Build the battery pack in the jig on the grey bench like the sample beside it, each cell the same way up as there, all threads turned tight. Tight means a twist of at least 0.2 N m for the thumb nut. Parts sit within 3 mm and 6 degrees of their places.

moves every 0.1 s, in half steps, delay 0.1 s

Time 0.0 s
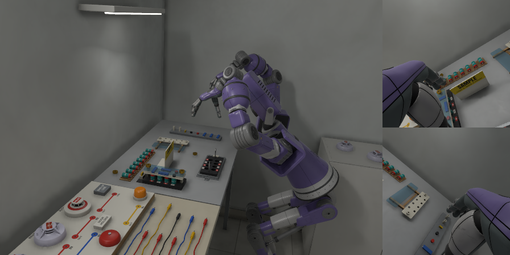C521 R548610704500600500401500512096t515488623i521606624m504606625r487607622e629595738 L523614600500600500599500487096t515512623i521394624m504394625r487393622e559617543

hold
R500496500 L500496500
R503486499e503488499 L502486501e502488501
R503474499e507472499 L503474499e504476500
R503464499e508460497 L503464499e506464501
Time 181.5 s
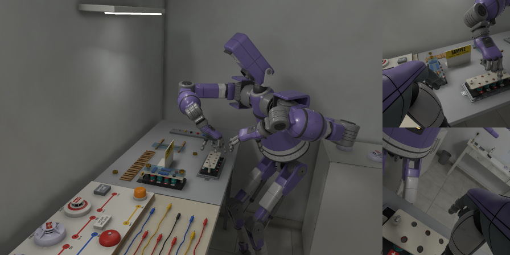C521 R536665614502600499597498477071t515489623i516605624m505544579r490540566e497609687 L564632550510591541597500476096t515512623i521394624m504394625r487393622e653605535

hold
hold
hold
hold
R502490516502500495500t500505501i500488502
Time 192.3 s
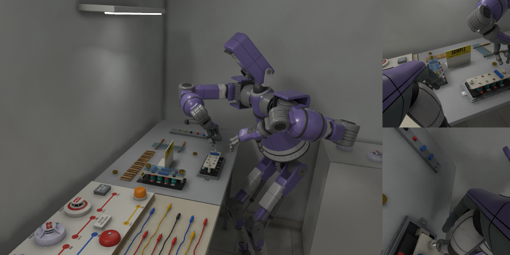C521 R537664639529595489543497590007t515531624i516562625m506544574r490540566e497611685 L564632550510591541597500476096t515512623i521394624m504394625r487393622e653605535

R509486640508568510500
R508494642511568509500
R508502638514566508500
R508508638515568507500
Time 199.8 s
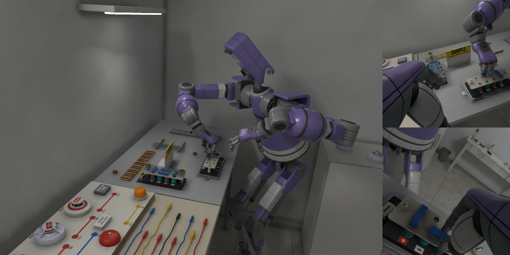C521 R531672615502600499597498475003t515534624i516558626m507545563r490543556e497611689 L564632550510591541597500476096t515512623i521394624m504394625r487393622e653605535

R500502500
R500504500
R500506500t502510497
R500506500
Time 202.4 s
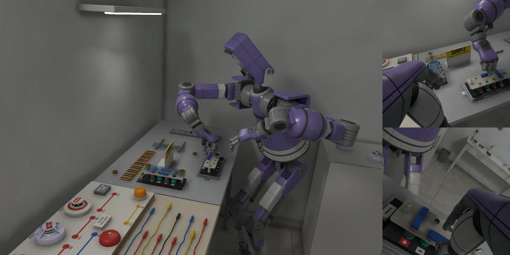C521 R531670617502600499597498475011t516529625i516565626m507544565r490542558e497610691 L564632550510591541597500476096t515512623i521394624m504394625r487393622e653605535

R497486613500502500500m499500505r500499505e516486615
R498490626m499501503r500500504e529492630
R497494633t499500500m500500502e544496636
R498500635502500501500m500500502e558504629
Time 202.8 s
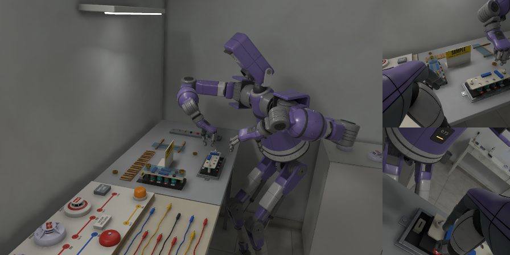C521 R531666639501600498597498474009t516530625i516565626m506543573r490540565e500607714 L564632550510591541597500476096t515512623i521394624m504394625r487393622e653605535

R499502633e571506624
R498504635e584502619
R497508637503500499500
R498510635503502499500
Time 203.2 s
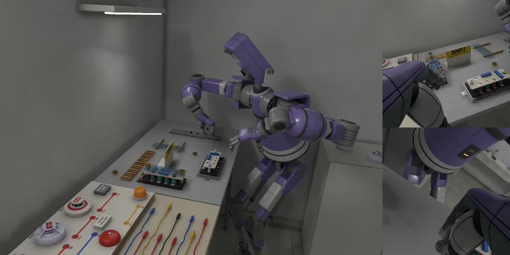C521 R530666667501600498597499474009t515530625i516565626m506543574r490540566e515607742 L564632550510591541597500476096t515512623i521394624m504394625r487393622e653605535

R498512635
R496516634
R496520634504500502500
R497524628
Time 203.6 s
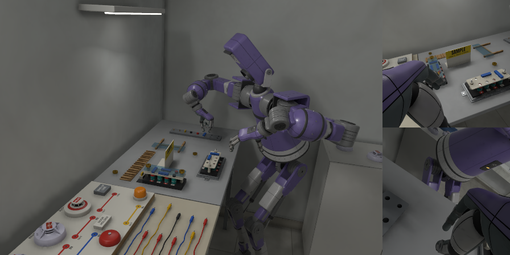C521 R529669695501600498596499473009t515530625i516565626m506543574r490540566e540610761 L564632550510591541597500476096t515512623i521394624m504394625r487393622e653606535

R498530622
R496536591502500501500
R498538563
R499532532
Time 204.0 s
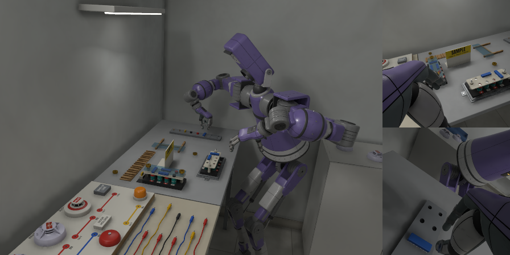C521 R529675719500600498596500472009t515530625i516565626m506543574r490540566e557609768 L564632550510591541597500476096t515512623i521394624m504394625r487393622e653606535

R500522511
R499512502
hold
hold
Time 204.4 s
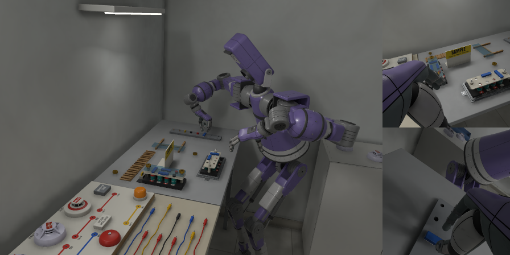C521 R528680723500600499596500472009t515530625i516565626m506543574r490540566e558609768 L564632550510591541597500476096t515512623i521394624m504394625r487393622e653606535

hold
R498510499t500498500i499501500
R498520499
R497522501
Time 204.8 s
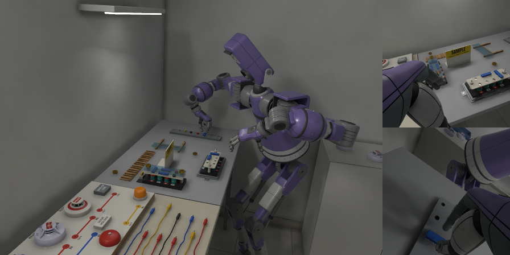C521 R528681723500600499596500472010t515529625i515565626m506543574r490540566e558609768 L564632550510591541597500476096t515512623i521394624m504394625r487393622e653606535

R498518499e492506499
R500514500e496510500
R500510500e498504499
R500506500
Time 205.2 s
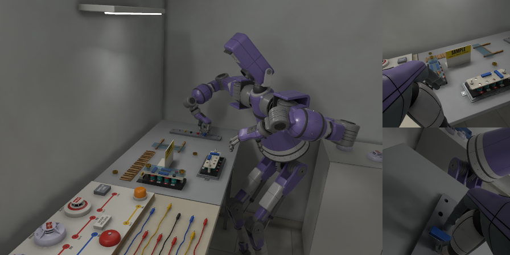C521 R528685723500600499596500473011t515528625i515565626m506543574r490540566e556610767 L564632550510591541597500476096t515512623i521394624m504394625r487393622e653605535

hold
hold
Rt500504500i500496500
Rt501506500i501494500
Rt500506500
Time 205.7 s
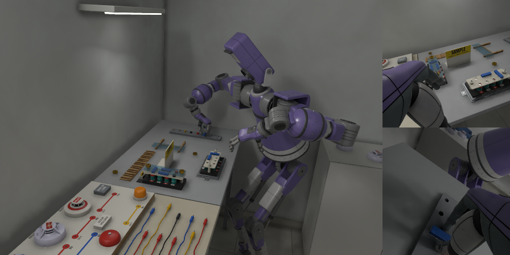C521 R528685723500600499596500473010t515529625i515564626m506543574r490540566e556609767 L564632550510591541597500476096t515512623i521394624m504394625r487393622e653605535

Rt500506500i501493500
Rt500505500i501493500
Rt500501499i500496499
Rt500505498i501493497m500500499
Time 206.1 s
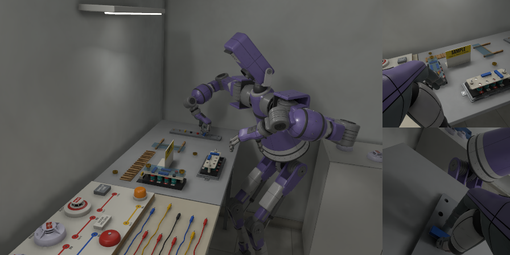C521 R528685723500600499596500473003t515534625i516560627m506543574r490540566e556609767 L564632550510591541597500476096t515512623i521394624m504394625r487393622e653605535

Rt501510497i502490496m500500497r500500497
R499500502t501512496i502489496
R500494500m500500497r500500497
R500482496m500500497r500500497
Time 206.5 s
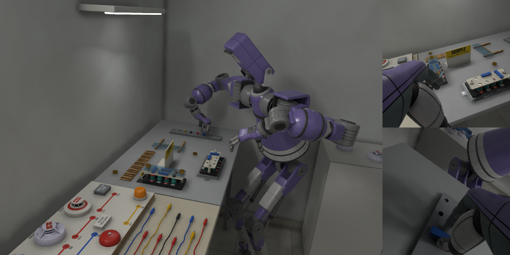C521 R528685723500600499596500472002t515535624i516559626m506544572r490540563e556609767 L564632550510591541597500476096t515512623i521394624m504394625r487393622e653605535

R500466480t501510497m500500497
R504452458m500500497r500500497
R507448422
R509452392m500500497r500501497
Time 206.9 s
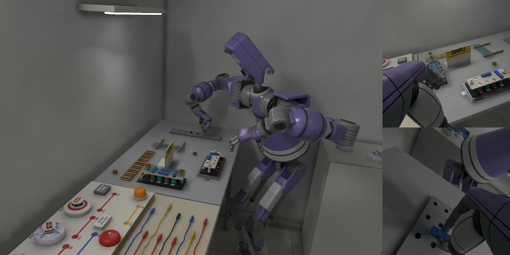C521 R529677717499600499596501472002t515535624i516559626m506544568r490540560e556609767 L564632550510591541597500476096t515512623i521394624m504394625r487393622e653605535

R511458373501498498500
R512464367
R512470363498498499500m500500497r500501498
R512476361
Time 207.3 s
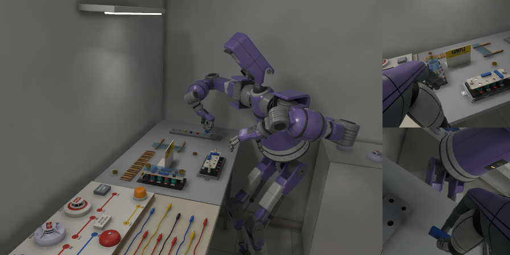C521 R531669690500600501596500474002t515535624i516559626m506544566r490541557e538609760 L564632550510591541597500476096t515512623i521394624m504394625r487393622e653605535

R513480359e381486398
R512484361498500499500m500501498r500502499e391480383
R512486361e403482369
R513490359e420492361
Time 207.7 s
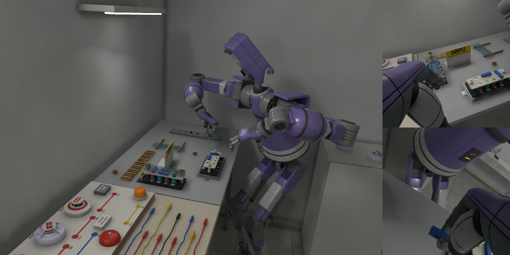C521 R534664661500600501597500475002t515535624i516559626m506545563r490543555e513606739 L564632550510591541597500476096t515512623i521394624m504394625r487393622e653605535

R512494356497498501500e434494354
R512500356e451496351
R512508361e468504356
R512516372e484510370
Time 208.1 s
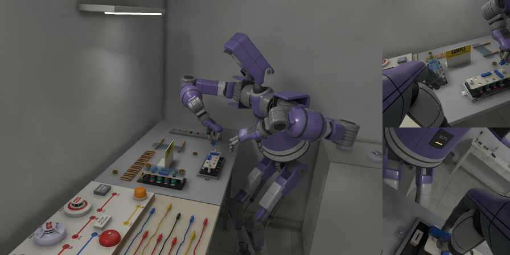C521 R538664632500600501597500476002t515535624i516559626m506545562r490544555e499604708 L564632550510591541597500476096t515512623i521394624m504394625r487393622e653605535

R509528403498500499500e496518397
R504538434e501522435
R500536465
R499524488
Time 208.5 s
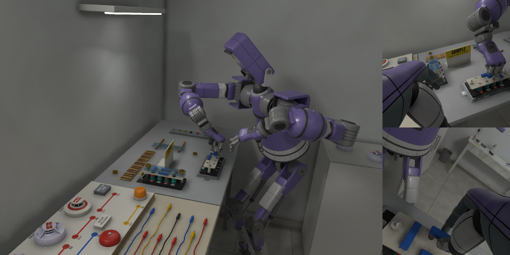C521 R540669613501600501597500476002t515535624i516559626m506545562r490544555e497608686 L564632550510591541597500476096t515512623i521394624m504394625r487393622e653605535

R500514500
hold
hold
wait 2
R502502501501502498500
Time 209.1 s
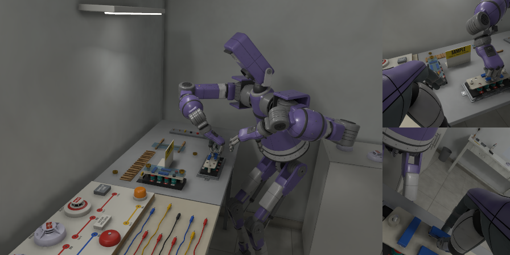C521 R540672613500600500597500476002t515535624i516559626m506545562r490544555e497610685 L564632550510591541597500476096t515512623i521394624m504394625r487393622e653605535

R503504499502502496500
R501506498
R500504500
R500504500
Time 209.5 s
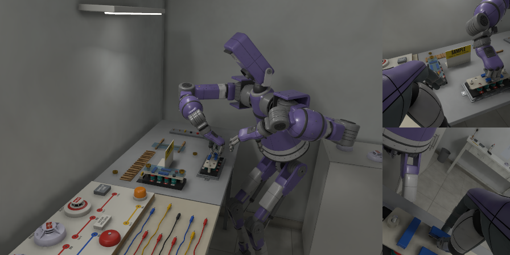C521 R540673613502600501597498475002t515535624i516559626m506545562r490544555e497611685 L564632550510591541597500476096t515512623i521394624m504394625r487393622e653605535

R500506500
R500506500
R500504500
R500504500
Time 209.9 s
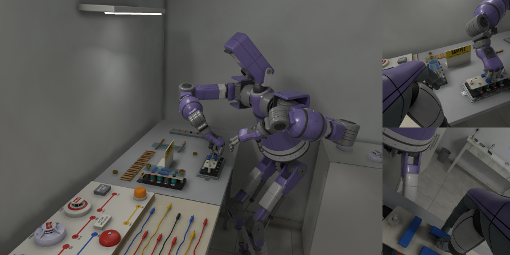C521 R540674613502600501597498475002t515535624i516559626m506545562r490544555e497611685 L564632550510591541597500476096t515512623i521394624m504394625r487393622e653605535

R500504500
Rt502511497i501490497
hold
hold
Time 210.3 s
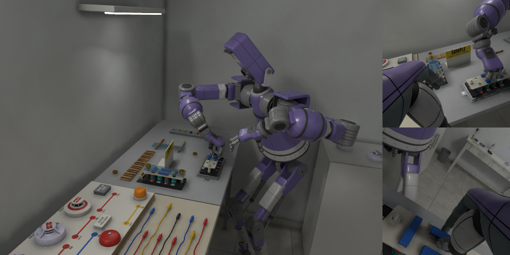C521 R540674613502600501597498475002t515535624i516559626m506545562r490544555e497612685 L564632550510591541597500476096t515512623i521394624m504394625r487393622e653605535

Rt501505499i501495499
Rt500499500i500499500
Ri500501500
Rt500498500
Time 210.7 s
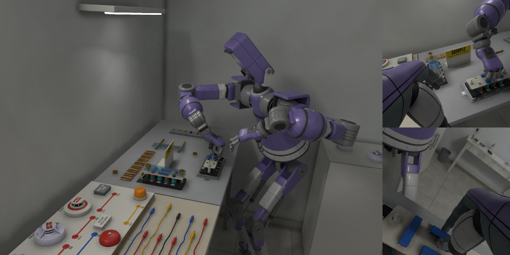C521 R540674613502600501597498475004t515534624i516560626m506545562r490544555e497611685 L564632550510591541597500476096t515512623i521394624m504394625r487393622e653605535

Rt500498500i500502499
Rt500497500i500502499
Rt500496500i500503500
Rt500495500
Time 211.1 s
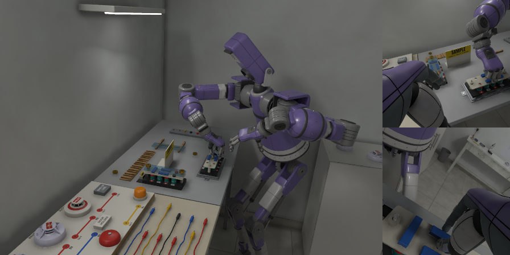C521 R540674613502600501597498475006t515532624i516562625m506545562r490544555e497612685 L564632550510591541597500476096t515512623i521394624m504394625r487393622e653605535

R500494500
R500480500
R497466512503506499500t500500501m500499503r500499503
R492458532508514497500t500501500m500499504r500499505e497468536
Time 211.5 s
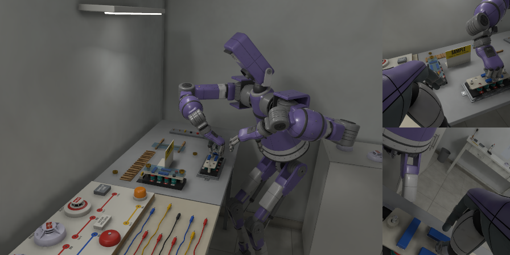C521 R540671613502600501597498475011t515528624i516564626m506545562r490544555e497611685 L564632550510591541597500476096t515512623i521394624m504394625r487393622e653605535

R486460566516530494500t500502500m500499508r500499505e499466574
R478470602522546490500m500501505r500499505e508472618
R474482626523556488500m500500503r500499505e524482651
R471490636519560487500m500500502r500499504e546494670
